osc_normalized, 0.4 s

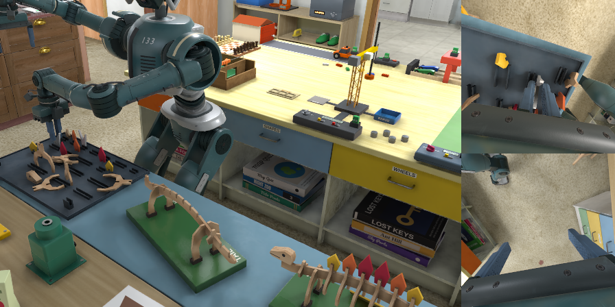R 367 -480 279, -1 0 -100, 100 2 -1, 110. L 403 -130 48, 0 0 -100, -97 -25 0, 15. Base. Camera 875 1272 745, -60 -64 -49, -74 67 3

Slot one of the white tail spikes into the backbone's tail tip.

[0.000, 0.000, 0.000, 0.000, 0.000, 0.000, -1.00, 0.000, 0.000, 0.000, 0.000, 0.000, 0.000, 1.00, 0.000, 0.000, 0.000]
